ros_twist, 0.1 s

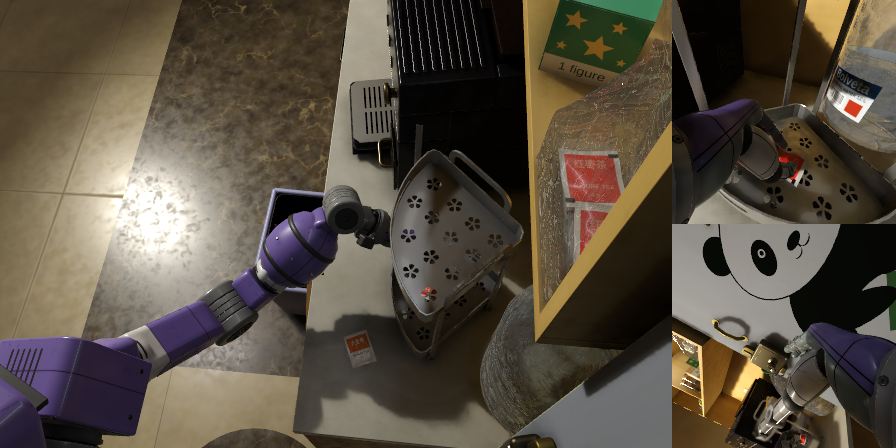R 485 -102 420, 0 100 10, 100 0 -1, 96, tips 15 -12 123, 21 106 124, 4 106 125, -13 107 122. L 562 490 50, 34 -55 -76, -85 -52 0, 12, tips 15 -28 124, 15 -66 125, 6 -43 74, -10 -40 66. Camera 522 64 1124, -13 44 -89, 99 11 -9

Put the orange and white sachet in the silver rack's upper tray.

right_twist: {linear: {x: 0.000, y: 0.000, z: 0.000}, angular: {x: 0.00, y: 0.00, z: 0.00}}
right_gripper: {position: 0.096}
right_thumb: {thumb_x: 0.000, thumb_y: 0.000, thumb_z: 0.000}
right_index: {index_x: 0.000, index_y: 0.000, index_z: 0.000}
right_middle: {middle_x: 0.000, middle_y: 0.000, middle_z: 0.000}
right_ring: {ring_x: 0.000, ring_y: 0.000, ring_z: 0.000}
left_twist: {linear: {x: -0.088, y: -0.071, z: 0.140}, angular: {x: 0.03, y: 0.08, z: 0.32}}
left_gripper: {position: 0.024}
left_thumb: {thumb_x: 0.000, thumb_y: 0.000, thumb_z: 0.000}
left_index: {index_x: 0.000, index_y: 0.000, index_z: 0.000}
left_middle: {middle_x: 0.000, middle_y: 0.000, middle_z: 0.000}
left_ring: {ring_x: 0.000, ring_y: 0.000, ring_z: 0.000}
